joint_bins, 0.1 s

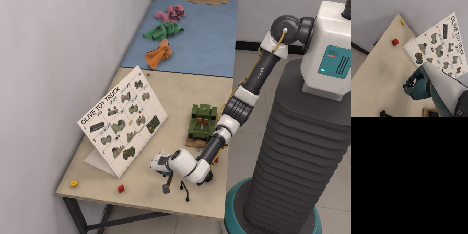R joints 25 15 57 -25 -95 77, 414 -472 847, -33 1 -95, -1 -100 0, 0, tips 15 38 124, 16 55 126, 6 44 68, -10 41 61, -22 40 55. Torso joints 448. Base. Camera 1055 -108 1877, -64 -31 -70, -43 90 -1

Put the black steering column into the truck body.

121 131 147 129 122 114 1 128 128 128 128 128 128 128 128 128 128 128 128 128 128 128 128 128 128 128
